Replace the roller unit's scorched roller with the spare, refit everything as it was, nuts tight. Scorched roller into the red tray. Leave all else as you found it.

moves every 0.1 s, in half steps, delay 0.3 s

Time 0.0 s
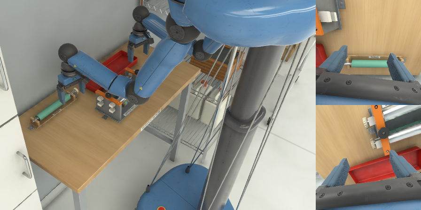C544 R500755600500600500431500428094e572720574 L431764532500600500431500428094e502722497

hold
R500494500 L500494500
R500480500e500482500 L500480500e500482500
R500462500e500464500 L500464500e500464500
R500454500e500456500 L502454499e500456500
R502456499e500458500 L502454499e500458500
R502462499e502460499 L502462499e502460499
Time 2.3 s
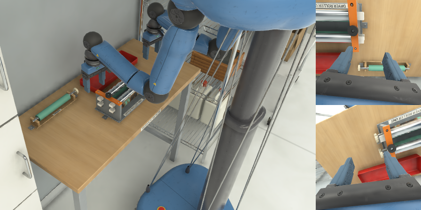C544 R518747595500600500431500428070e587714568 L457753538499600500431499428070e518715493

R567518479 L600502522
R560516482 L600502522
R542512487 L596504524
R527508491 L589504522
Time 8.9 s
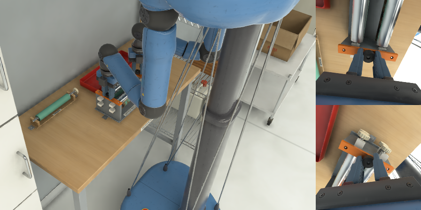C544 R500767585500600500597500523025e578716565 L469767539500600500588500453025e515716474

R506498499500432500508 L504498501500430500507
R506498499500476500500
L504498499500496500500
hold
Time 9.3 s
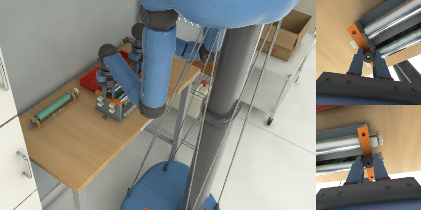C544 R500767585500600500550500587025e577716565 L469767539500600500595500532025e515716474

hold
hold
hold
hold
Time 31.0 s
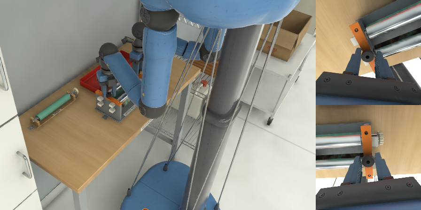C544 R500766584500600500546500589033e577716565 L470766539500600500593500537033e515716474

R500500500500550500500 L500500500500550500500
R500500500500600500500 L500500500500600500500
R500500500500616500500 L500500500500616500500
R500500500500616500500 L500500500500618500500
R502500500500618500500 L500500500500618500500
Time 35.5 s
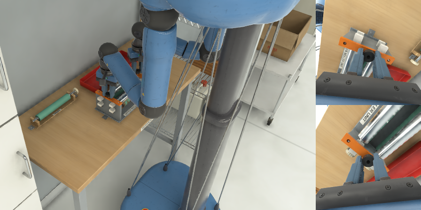C544 R500766585500600500410500456026e577716565 L469766539500600500403500525025e515716474

R504500499500382500500 L504498499500384500500
R504498499500382500500 L506498499500382500500
R504498499500382500500 L506498499500382500500
R504498501500382500500 L506498499500382500500
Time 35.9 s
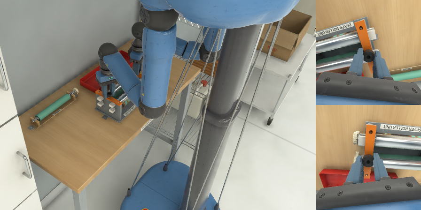C544 R500766585500600500479500402026e577716565 L469766539500600500420500441025e515716474

R504498501500382500500 L506498499500382500500
R504498501500384500500 L506498499500382500500
R504498501500384500500 L506498501500382498500
R504498501500382500500 L506498501500384500500
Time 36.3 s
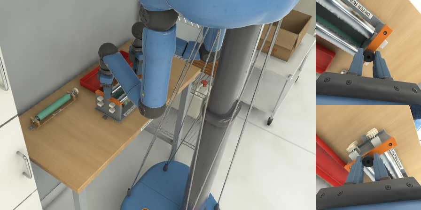C544 R500766584500600500563500423026e577716565 L469766539499600500497500400025e515716474

R502498502500382500500 L504498501500384500500
R502500502500382500500 L504498501502382500500
R502500502500382502500 L504498501502382500500
R502498502500382502500 L504498501502382500500
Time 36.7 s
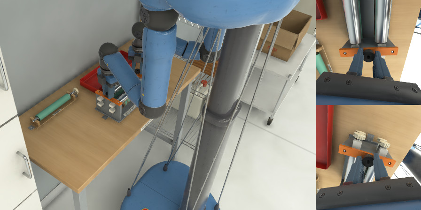C544 R500765584500600500600500501026e577716565 L469766539499600499576500435025e515716474

R500498502500392500500 L504498501500392500500
R500492502500432500500 L502492502500434500500
R502488500 L502486502500476500500
R502490500
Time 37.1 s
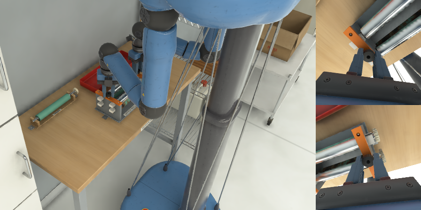C544 R500765584500600500562500578026e578716565 L469766539499600500598501518025e515716474

L502496502
R500498500500500500500
hold
R498498500 L500498500
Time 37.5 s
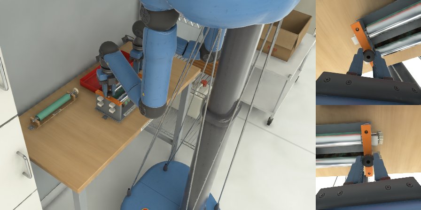C544 R501764584500600500546500589026e577716565 L470764539499600500593501537025e515716474

R500488500 L500490500
R503478503500502500500 L498480500
R514480515500516500500 L487476497500506500500
R527492529500534500500 L472480494500512500500
R543508546500554500500 L453498490500520498500
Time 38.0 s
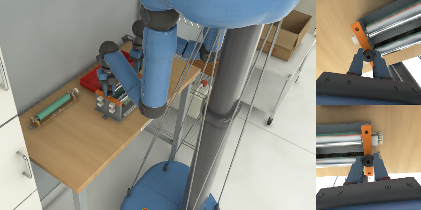C544 R500763584500600500546500589026e577716565 L470763539499600500593501537025e515716474

R554522560500568498500 L437516485500528500500
R558530565502574500500 L431530485500532502500
R560536567502576500500 L431540485500532500500
R562540568502576498500 L435546486500528500500
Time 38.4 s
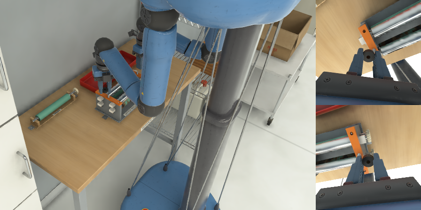C544 R506761591500600499566501575026e580716564 L464760538500600500596500528025e513716477

R562544568502578498500 L440552487500526502500
R559548565502576500500 L446558489498524502500
R557554563502572500500 L451564490498522502500
R555560562502568498500 L461570492500518502500
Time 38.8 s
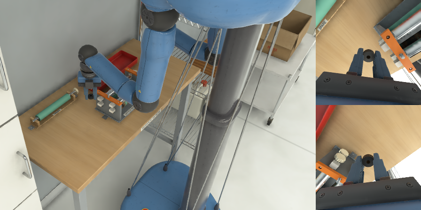C544 R519769605500600499596501527026e584715559 L449768535501600500600499506025e508716482

R549564557502562498500 L472570494500514502500
R536564541502548500500 L483560496
R524560525502530500500 L493548497500502500500
R513546513502514500500 L500534500
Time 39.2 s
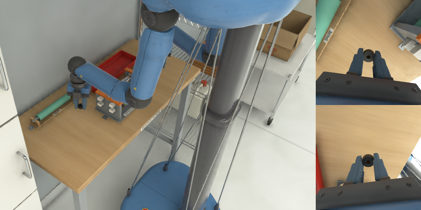C544 R530779618499600499598500478026e581715557 L439780533500600499600500491025e502715485

R503528503 L500520500
R500514498 L500510500
hold
hold
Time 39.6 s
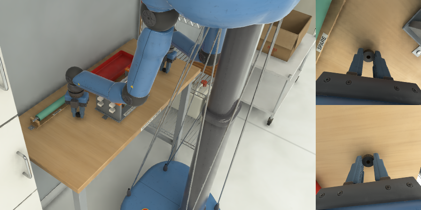C544 R537793626500600500586500449026e578716559 L436794532500600499599500486025e498715487

R500500500
hold
hold
hold
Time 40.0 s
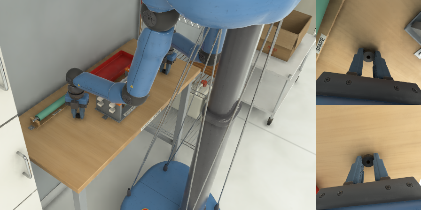C544 R537795626500600500586500449026e578716559 L436795532500600500599500486025e498714487

R500500500500500500510 L502502500502500500510
hold
L502502500500500500500
hold
L500500500
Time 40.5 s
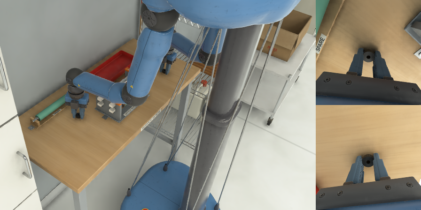C544 R537795626500600500586500449026e578716560 L436795532500600500599500486025e498715487

hold
R500494500 L498492500
R500486498 L498480500
R499476496500502500500 L502462500500506500500
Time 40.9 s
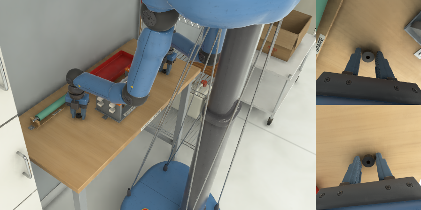C544 R537795626500600500586500449036e578716560 L436795532500600500599500486035e499715487

R497462495500506500500 L513438501500520500500
R489454488500514500500 L524424505500538500500
R476450475500530500500 L534428507500558500500
R465448461500544500500 L543438509500572500500
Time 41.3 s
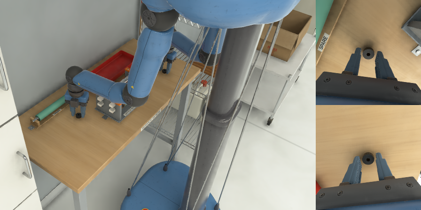C544 R537793626500600500586500449036e578716559 L436792532500600500599500485035e500715486

R459448452498552500500 L547448508498578498500
R454450449498558500500 L545456508498578498500
R451452445498564500500 L543462511500578498500
R449456444498566500500 L545466510500578498500
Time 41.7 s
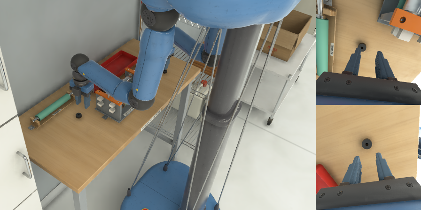C544 R532781620500600501573501432036e581715557 L443775533499600501584501446035e505716483

R448460442498566500500 L545470510500576500500
R446462440498566500500 L543474511500576500500
R446468440498566500500 L545478508500576498500
R446474440498568500500 L545484508500576498500
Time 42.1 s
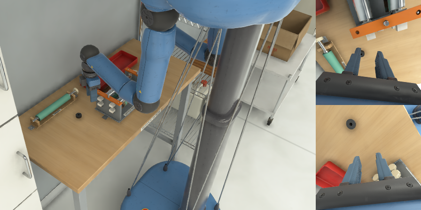C544 R522770608500600500534500406036e584715558 L453766535500600500539500408035e510716480

R446484440498568500500 L545494508500578498500
R447498446498564500500 L539508510500570500500
R457520454498554500500 L528528506500550500500
R468532466498538500500 L517540504500530500500
